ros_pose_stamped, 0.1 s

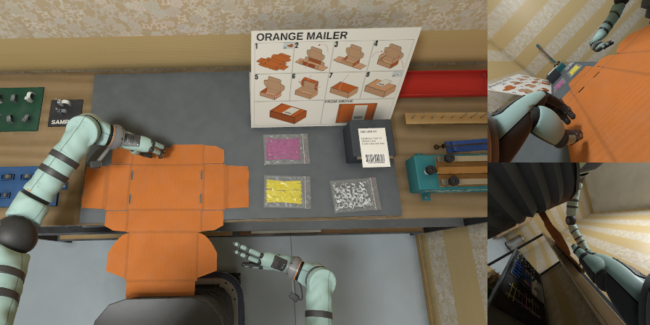R 292 -235 752, 41 57 -72, 20 71 67, 25, tips 47 87 63, 23 120 81, 3 129 86. L 564 42 850, -5 -24 -97, 1 97 -24, 20, tips 13 -23 104, 18 -55 105, 4 -56 105. Base. Camera 256 -208 1808, 28 0 -96, -2 -100 0
right_pose: {position: {x: 0.2918, y: -0.2346, z: 0.7516}, orientation: {x: 0.172, y: 0.911, z: 0.340, w: 0.159}}
right_gripper: {position: 0.0247}
right_thumb: {thumb_x: 0.0467, thumb_y: 0.0873, thumb_z: 0.0626}
right_index: {index_x: 0.0225, index_y: 0.1202, index_z: 0.0811}
right_middle: {middle_x: 0.0033, middle_y: 0.1289, middle_z: 0.0857}
left_pose: {position: {x: 0.5637, y: 0.0424, z: 0.8496}, orientation: {x: -0.009, y: -0.993, z: 0.119, w: 0.025}}
left_gripper: {position: 0.0195}
left_thumb: {thumb_x: 0.0125, thumb_y: -0.0232, thumb_z: 0.1045}
left_index: {index_x: 0.0177, index_y: -0.0549, index_z: 0.1048}
left_middle: {middle_x: 0.0036, middle_y: -0.0557, middle_z: 0.1053}
base: {forward: 0.0000, left: 0.0000, turn_left: 0.000}

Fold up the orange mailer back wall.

right_pose: {position: {x: 0.2937, y: -0.2271, z: 0.7392}, orientation: {x: 0.172, y: 0.911, z: 0.340, w: 0.159}}
right_gripper: {position: 0.0251}
right_thumb: {thumb_x: 0.0466, thumb_y: 0.0876, thumb_z: 0.0628}
right_index: {index_x: 0.0226, index_y: 0.1202, index_z: 0.0811}
right_middle: {middle_x: 0.0034, middle_y: 0.1289, middle_z: 0.0858}
left_pose: {position: {x: 0.5637, y: 0.0428, z: 0.8441}, orientation: {x: -0.009, y: -0.993, z: 0.119, w: 0.025}}
left_gripper: {position: 0.0201}
left_thumb: {thumb_x: 0.0126, thumb_y: -0.0226, thumb_z: 0.1043}
left_index: {index_x: 0.0177, index_y: -0.0551, index_z: 0.1048}
left_middle: {middle_x: 0.0036, middle_y: -0.0555, middle_z: 0.1047}
base: {forward: -0.0001, left: 0.0000, turn_left: 0.000}
